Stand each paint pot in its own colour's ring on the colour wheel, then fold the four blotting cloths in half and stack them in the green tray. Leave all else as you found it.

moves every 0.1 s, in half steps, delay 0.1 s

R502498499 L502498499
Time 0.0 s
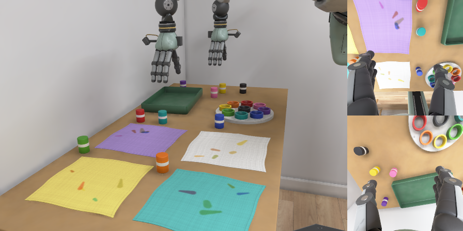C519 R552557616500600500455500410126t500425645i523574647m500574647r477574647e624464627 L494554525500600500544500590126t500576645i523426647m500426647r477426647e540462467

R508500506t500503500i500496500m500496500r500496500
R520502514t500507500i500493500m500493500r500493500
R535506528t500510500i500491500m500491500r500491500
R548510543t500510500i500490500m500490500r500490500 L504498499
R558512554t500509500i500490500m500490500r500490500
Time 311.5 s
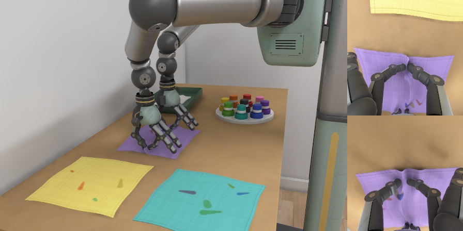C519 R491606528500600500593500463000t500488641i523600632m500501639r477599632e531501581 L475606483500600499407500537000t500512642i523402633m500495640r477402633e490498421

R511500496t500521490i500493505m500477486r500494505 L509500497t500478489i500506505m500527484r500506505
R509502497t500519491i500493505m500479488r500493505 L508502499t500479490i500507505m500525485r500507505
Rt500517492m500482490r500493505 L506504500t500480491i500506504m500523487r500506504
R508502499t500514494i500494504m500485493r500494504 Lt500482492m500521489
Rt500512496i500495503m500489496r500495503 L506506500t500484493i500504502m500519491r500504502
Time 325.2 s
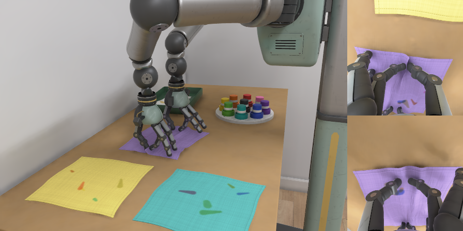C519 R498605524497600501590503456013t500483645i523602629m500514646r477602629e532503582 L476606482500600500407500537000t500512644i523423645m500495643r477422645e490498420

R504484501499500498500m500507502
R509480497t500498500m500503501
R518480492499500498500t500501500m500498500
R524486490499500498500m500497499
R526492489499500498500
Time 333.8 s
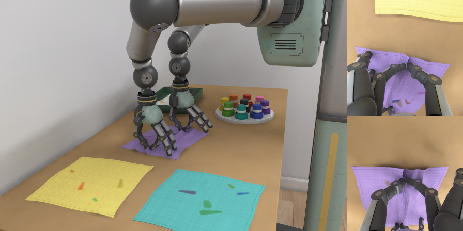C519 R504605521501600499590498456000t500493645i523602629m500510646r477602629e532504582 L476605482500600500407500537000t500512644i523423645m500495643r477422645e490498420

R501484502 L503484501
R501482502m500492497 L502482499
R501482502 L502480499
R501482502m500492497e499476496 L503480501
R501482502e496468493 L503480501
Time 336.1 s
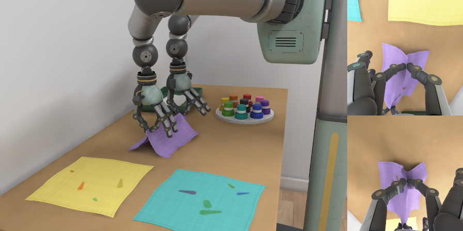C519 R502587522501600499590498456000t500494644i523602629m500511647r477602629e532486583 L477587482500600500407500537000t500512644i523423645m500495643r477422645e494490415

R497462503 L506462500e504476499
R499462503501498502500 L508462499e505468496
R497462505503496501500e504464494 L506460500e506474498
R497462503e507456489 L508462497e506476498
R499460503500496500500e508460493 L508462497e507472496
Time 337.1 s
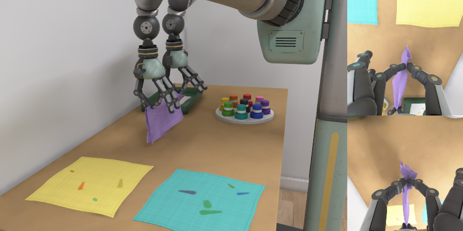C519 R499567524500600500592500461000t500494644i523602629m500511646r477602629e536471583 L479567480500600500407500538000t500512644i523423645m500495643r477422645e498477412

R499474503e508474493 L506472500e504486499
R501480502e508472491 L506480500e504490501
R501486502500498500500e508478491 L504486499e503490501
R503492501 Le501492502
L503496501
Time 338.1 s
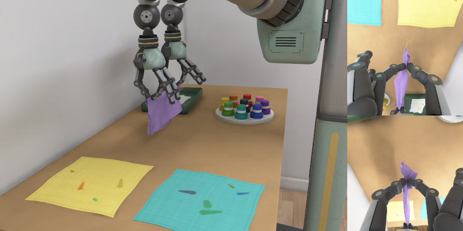C519 R498562524500600500593500462000t500494644i523602629m500511646r477602629e538465582 L480562480500600500407500538000t500512644i523423645m500495643r477422645e499473412

hold
hold
hold
hold
hold
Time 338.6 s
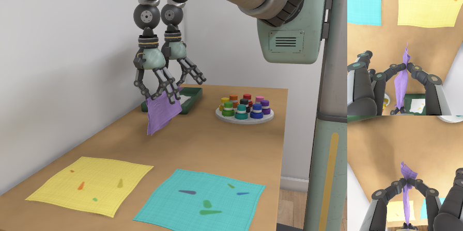C519 R498562524500600500593500462000t500494644i523602629m500511646r477602629e538465582 L480562480500600500407500538000t500512644i523423645m500495643r477422645e499473412

hold
hold
hold
hold
hold
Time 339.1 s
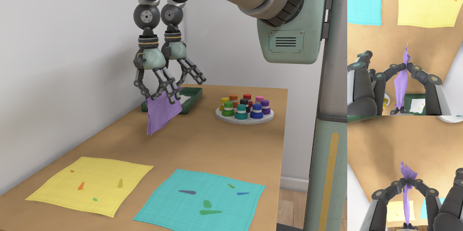C519 R498562524500600500593500462000t500494644i523602629m500511646r477602629e538465582 L480562480500600500407500538000t500512644i523423645m500495643r477422645e499473412

hold
Li500495497r500494497
Li500492496r500492496
Li500492496r500492496
Li500492496r500492496
Li500492495r500492495
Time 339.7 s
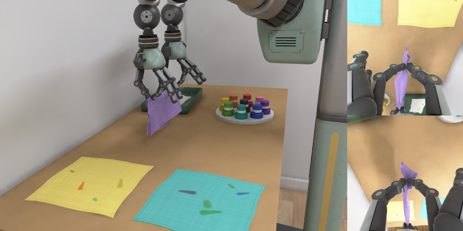C519 R498562524500600500593500462000t500494644i523602629m500511646r477602629e538465582 L480562480500600500407500538000t500512644i523414641m500495643r477413641e499473412

Li500492495r500492495
Li500493495r500493495
Li500493495r500493495
Li500493495r500495496
Li500493494r500496497
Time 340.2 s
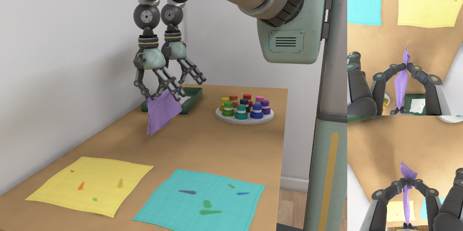C519 R498562524500600500593500462000t500494644i523602629m500511646r477602629e538465582 L480562480500600500407500538000t500512644i523402633m500495643r477402633e499473412

Li500495496r500497498
Li500497497r500497498
Li500498498r500497498
R504498505 L506498504i500498498
R508498510 L508498510i500497498r500497498
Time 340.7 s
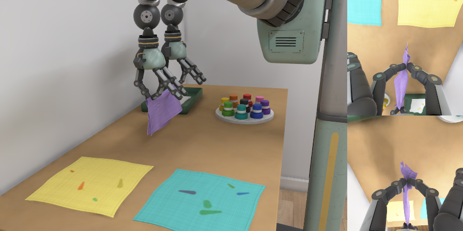C519 R498562524500600500593500462000t500494644i523602629m500511646r477602629e538465582 L480562480500600500407500538000t500512644i523399631m500495643r477398630e499473412

R510498516 L509498514r500497498
R510498518 L510498518i500498498
R512498523 L512498523i500499499r500499499
R513500527 L515498527r500498498
R515500531 L517500530500498500500
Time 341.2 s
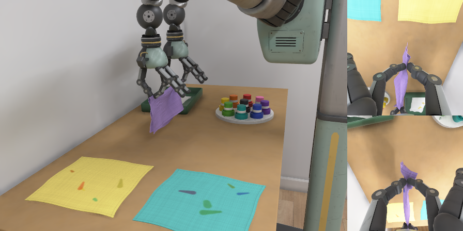C519 R500562529500600500593500462000t500494644i523602629m500511646r477602629e539464588 L483562485500600500407500538000t500512644i523396628m500495643r477396628e497472417

R518500534500498500500 L518500536
R520500540 L520498540
R521500544 L523498543
R523498549 L524498547e482484548
R524498553500498500500 L525500551500498500500e482482553
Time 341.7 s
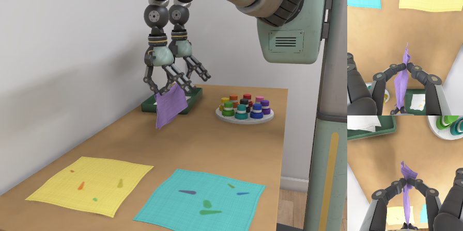C519 R505562540500600500593500463000t500494644i523602629m500511646r477602629e543464598 L488562496500600500407500537000t500512644i523396628m500495643r477394626e492468427

R526500557 L527500556e481484555
R528500558 L530500557502498499500
R529500560 L531498559
R529500562502498499500 L531498561500498500500
R530500564e535492547 L532500563
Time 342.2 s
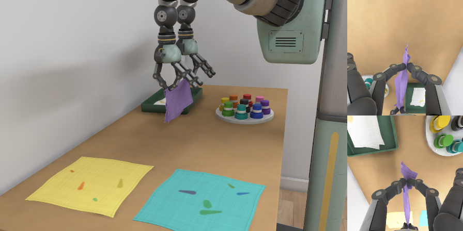C519 R511563556500600500594500465000t500494644i523602629m500511646r477602629e550463613 L495562512500600500406500535000t500512644i523396628m500495643r477394626e487465443

R528500564500498500500 L532500563
R527500563 L531500561
R530500564 L529500562500498500500e495494571
R530500564500498500500 L529500562e499492572
R530500564 L531500561503498501500e503496571
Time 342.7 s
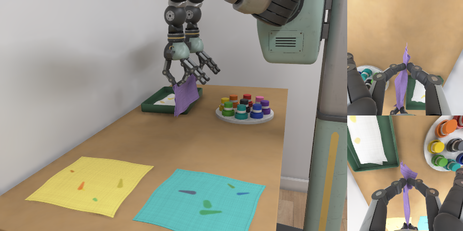C519 R519563573500600500594500466000t500494644i523602629m500511646r477602629e562462626 L502563529500600499406500534000t500512644i523396628m500495643r477394626e485463463

R529500562 L531500561
R527500561502498499500 L529500560
R527500561 L529500560500498500500
R527500561 L531500559
R529500562e551502533 L531500559
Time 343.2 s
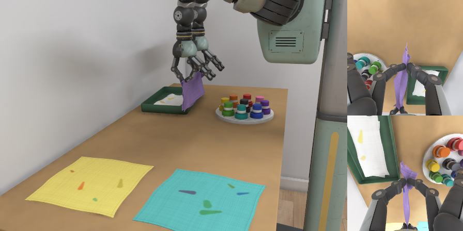C519 R526564590500600500594500467000t500494644i523602629m500511646r477602629e575464637 L510563545500600500406500533000t500512644i523396628m500495643r477394626e487463481

R529500562500498500500e553502531 L531500559502498499500
R528500558 L528500558
R526498557 L527500556
R525498555 L527500554e527500561
R524500551502498499500 L525500549500498500500
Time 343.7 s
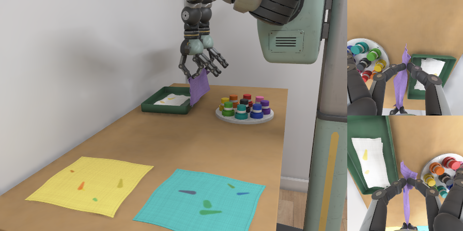C519 R533564607500600500595500468000t500494644i523602629m500511647r477602629e590465645 L518564562500600500405500532000t500512644i523396628m500495643r477394626e493464498

R522500545 L523498543
R518498542 L522500539
R517498537 L518500536
R515500533 L515500533
R514500529500498500500e523504507 L514498529
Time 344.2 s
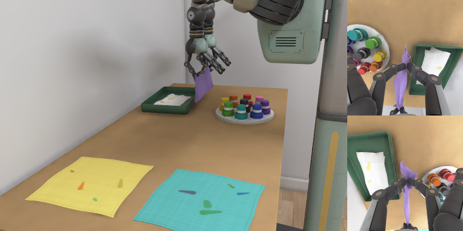C519 R538564619500600501595500469000t500494644i523602629m500511647r477602629e599468649 L523564573500600500405500531000t500512644i523396628m500495643r477394626e498465508

R513498525e523502507 L512498523501498502500
R511496520e516502505 L510498518
R510498516 L510500516
R508500510 L508500510
R504500507 L506500506
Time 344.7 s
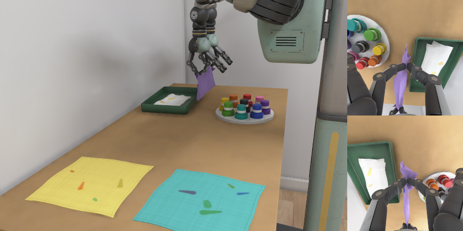C519 R540564625500600500595500470000t500494644i523602629m500511647r477602629e604469651 L526564579500600500405500530000t500512644i523396628m500495643r477394626e502466514

hold
R502496499 L502498499
hold
hold
hold
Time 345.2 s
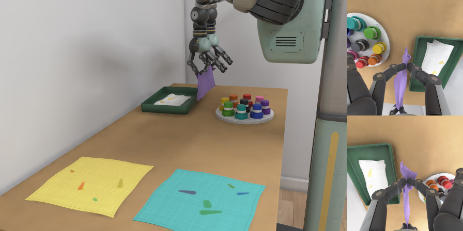C519 R540564625500600500595500470000t500494644i523602629m500511647r477602629e605469651 L526564580500600500405500530000t500512644i523396628m500495643r477394626e502466514

hold
R501498496 L500498494
R500498494 L499500492
hold
R501498496
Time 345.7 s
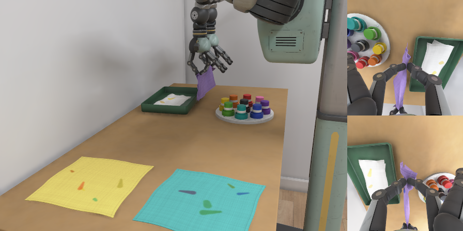C519 R540564625500600500595500470000t500494644i523602629m500511647r477602629e604469651 L526564579500600500405500530000t500512644i523396628m500495643r477394626e502466514

hold
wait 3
R499500498 L499500496
R499502498 L499504496
R497506499 L497506499
R497508499 L497508499
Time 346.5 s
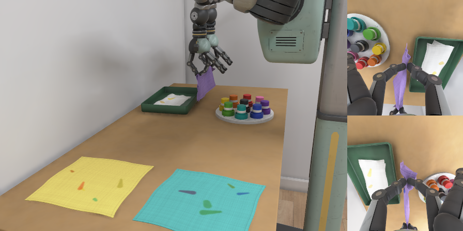C519 R540565625500600500595500470000t500494644i523602629m500511647r477602629e604469651 L525565579500600500405500530000t500512644i523396628m500495643r477394626e502467514

R496512499 L496512499
R496514499 L496514499
R494516500 L494516500
R493518498 L493518498
R491520499 L491522499
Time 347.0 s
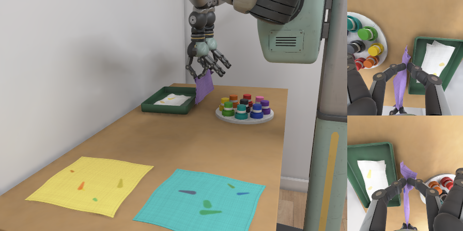C519 R538570625500600500595500470000t500494644i523602629m500511647r477602629e601471651 L524570580500600500405500530000t500512644i523396628m500495643r477394626e501469515

R490522501 L489524499
R488524502 L486524503
R484522503 L484522503
R480520504 L482522502
R479518505 L480518503
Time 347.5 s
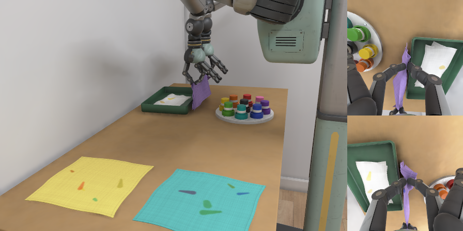C519 R534576627500600500595500470000t500494644i523602629m500511647r477602629e596474650 L519577581500600500405500530000t500512644i523396628m500495643r477394626e500474516

R476516504 L476516504
R476514504501500502500 L474514505
R477514506e480518498 L477514506
R475514506e478524499 L477514506
R475512506e473518494 L475514506
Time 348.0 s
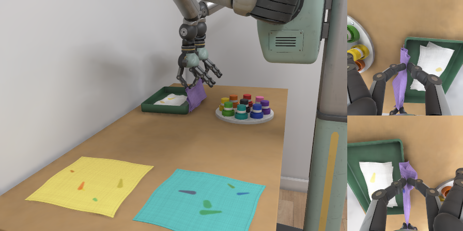C519 R527581629500600500595500470000t500494644i523602629m500511647r477602629e590478650 L513581583500600500405500530000t500512644i523396628m500495643r477394626e500477517

R475512506e472506491 L472512505
R474512505e472508491 L474512505
R474512505 L474512505
R475512506 L475512506
R475512506 L475514506
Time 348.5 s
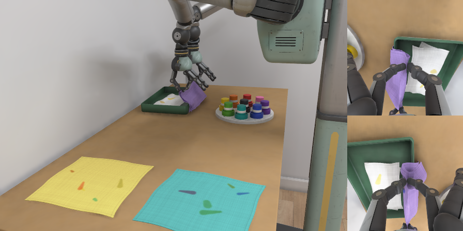C519 R520585631500600500595500470000t500494644i523602629m500511647r477602629e584480648 L505585586500600500405500530000t500512644i523396628m500495643r477394626e500480518

R477514506 L476514504
R476514504 L476514504
R474512505 L474514505
R475514506 L474514505
R475514506 L477514506
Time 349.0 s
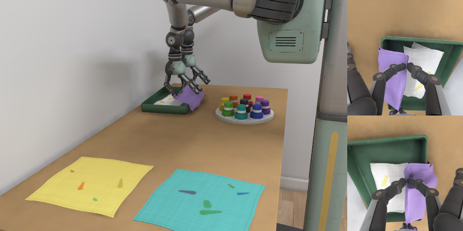C519 R512589633500600500595500470000t500494644i523602629m500511647r477602629e577482645 L498589588500600500405500530000t500512644i523396628m500495643r477394626e501484520

R477514506 L477514506
R477512506 L474512505
R475510506 L474510505
R474510505 L474512505e506528511
R474512505 L474512505
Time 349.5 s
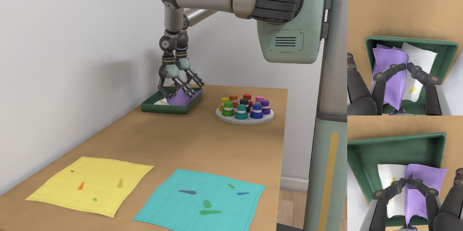C519 R505593636500600500595500470000t500494644i523602629m500511647r477602629e571485642 L491593590500600500405500530000t500512644i523396628m500495643r477394626e502489523

R475512506 L474512505
R475510506 L475510506
R475508506 L475510506e517530518
R474508505e475526483 L476508504e514536516
R479508505 L480508503e517532518
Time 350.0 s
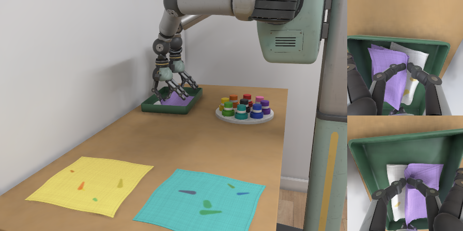C519 R498596638500600500595500470000t500494644i523602629m500511647r477602629e565490638 L484597593500600500405500530000t500512644i523396628m500495643r477394626e505495526

R482506504 L480506503e519524519
R482504504 L482504502e519520519
R486504503 L485504501e518520517
R488500502 L487502500e518516517
R490502501 L492502501e520516514
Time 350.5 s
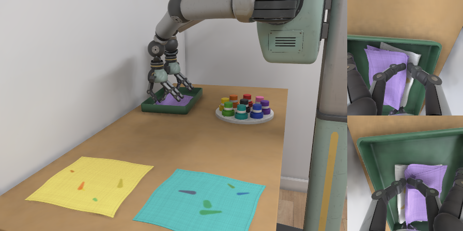C519 R493598640500600500595500470000t500494644i523602629m500511647r477602629e561492635 L479599594500600500405500530000t500512644i523396628m500495643r477394626e509499529

R492500501 L493500498
R496500499 L497500497
hold
hold
hold
hold
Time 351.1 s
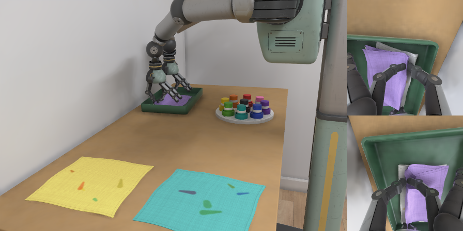C519 R492599640500600500595501470000t500494644i523602629m500511647r477602629e559493633 L477599595500600500405500530000t500512644i523396628m500495643r477394626e510500530

hold
L502498493
L504498492
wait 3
R501502497 L501500496
R499504498 L499502496
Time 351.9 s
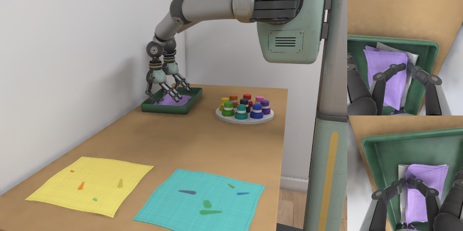C519 R492599640500600500595501470000t500494644i523602629m500511647r477602629e559493633 L478599594500600500405500530000t500512644i523396628m500495643r477394626e510500530

R499504498 L499504496
R497502499 L500504494
hold
hold
hold
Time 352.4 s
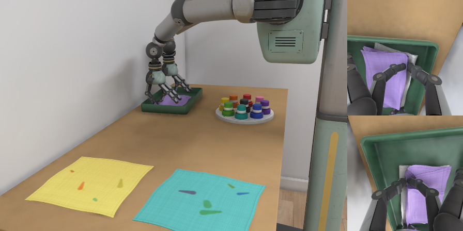C519 R491600640500600500595500470000t500494644i523602629m500511647r477602629e558494633 L477600595500600500405500530000t500512644i523396628m500495643r477394626e510501530

hold
hold
L501498496
R503496497
hold
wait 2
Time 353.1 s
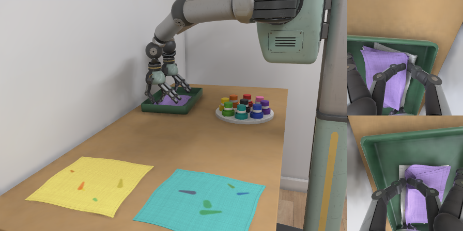C519 R491600640500600500595501470000t500494644i523602629m500511647r477602629e559494633 L477600595500600500405500530000t500512644i523396628m500495643r477394626e511502531

Rt500490501m500501500 Lt500506501i500501501m500488504r500503503
Rt500485501m500505500 Lt500511501m500482504
Rt500480501m500510500 Lt500516501m500476504
Rm500511500 Lt500512500m500486501
Rt500491500m500509500 Lt500506500m500496500
Rt500497500
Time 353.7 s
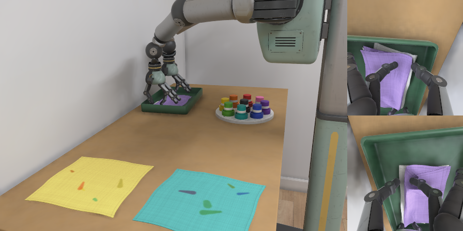C519 R491600640500600500595501470027t500476645i523602629m500520646r477602629e559494633 L477600595500600500405500530034t500525645i523397629m500474647r477397629e511502531

Rt500499500
hold
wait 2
L503496495
R497496499 L501494496
R494490500 L497490497
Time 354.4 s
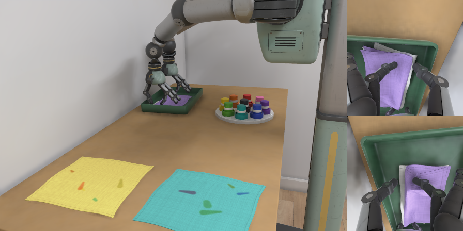C519 R491600640500600500595501470032t500474645i523602629m500524646r477602629e558494633 L476600595500600500405500530033t500526645i523397629m500475647r477397629e511501531

R494486500 L493486498
R494480500 L493480498
R496474499 L497474497
R499468498 L500468494
R505464496 L506466492
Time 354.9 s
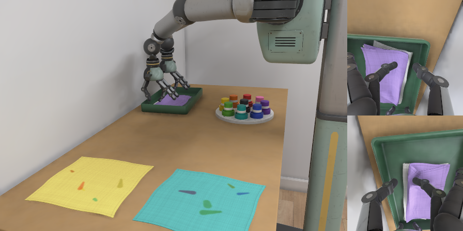C519 R489594641500600500595501470032t500474645i523602629m500524646r477602629e558491632 L475595596500600500405500530033t500526645i523397629m500475647r477397629e512499531

R511464494 L511466490
R515468493 L518466490
R516468492 L518468490
R519468494 L520468489
R516468492 L520470489
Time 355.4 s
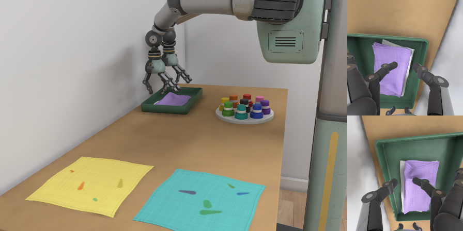C519 R492586640499600501595501470032t500474645i523602629m500524646r477602629e562485635 L478586594499600500405499530033t500526645i523397629m500475647r477397629e507491527

R516470492 L518472490
R516474492 L516476490
R513478494 L512478492
R509484495 L510482492
R507488496 L506488494
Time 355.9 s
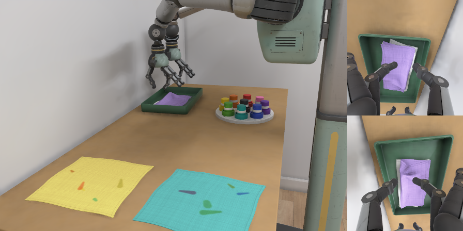C519 R496580639499600500595501470032t500474645i523602629m500524646r477602629e566482638 L482580593499600500405499530033t500526645i523397629m500475647r477397629e504485524

R505492496 L504492494
hold
hold
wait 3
L501500497
hold
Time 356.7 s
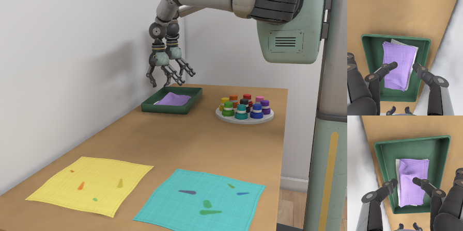C519 R496579639500600500595501470032t500474645i523602629m500524646r477602629e566481638 L482579593500600500405500530033t500526645i523397629m500475647r477397629e504485524

hold
L503498497
hold
R503498495 L503498495
R506496485 L505496484
R513494475 L507494472
R518492460 L511492456
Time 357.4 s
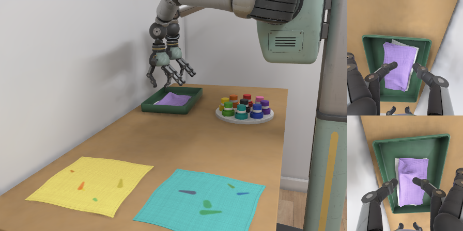C519 R497579636500600500595501470032t500474645i523602629m500524646r477602629e567481638 L483579591499600500405499530033t500526645i523397629m500475647r477397629e502484521

R520492447 L514492442
R520492428 L513494426
R516494415500502500500 L509496415499502498500
R508498404e477498482 L501500403
R500502399e463500472 L493502399
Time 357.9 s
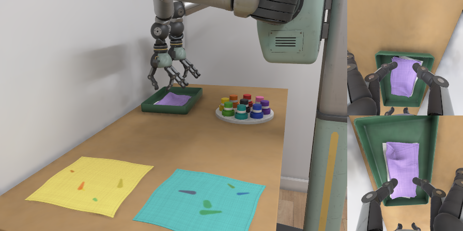C519 R501578617499600501595501469032t500474645i523602629m500524646r477602629e567480638 L485578571500600500405500531033t500526645i523397629m500475647r477397629e489479501

R488506401e454506465 L486506397
R481508401500502500500e448512458 L481508399500502500500
R479512401e443514450 L476512403
R476510403 L474512403
R474512405 L476512403
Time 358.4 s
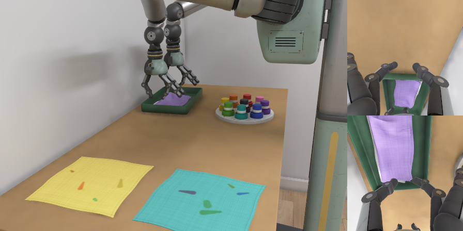C519 R496581591500600501595501468032t500474645i523602629m500524646r477602629e554482627 L479581544500600500405499532033t500526645i523397629m500475647r477397629e482479476

R474512403498502501500 L476512403
R474510403e447512431 L476512403499502498500e498500418
R476512405e450496422 L476512403
R476510403500500500500e452498415 L476510403498502501500
R476510405e457512415 L476510403
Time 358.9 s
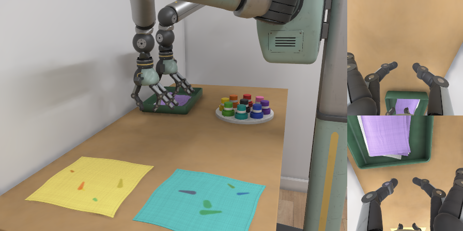C519 R488584565500600501594500467032t500474645i523602629m500524646r477602629e541483608 L471585518500600500406500533033t500526645i523397629m500475647r477397629e481479453

R476512405500502500500e464518419 L476510405
R477512406 L477510406500502500500
R478510408 L478510408
R478508417 L478510417
R483508430 L483508430
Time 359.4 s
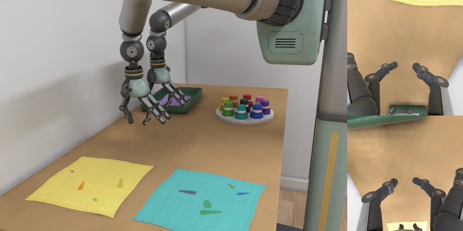C519 R481588539501600501594500466032t500474645i523602629m500524646r477602629e533488585 L464588493500600500406500534033t500526645i523397629m500475647r477397629e486482431

R487506443499502503500 L487506443e515522457
R491504461 L490502459
R495504472 L494502470
R499502485 L497500486
R501498497
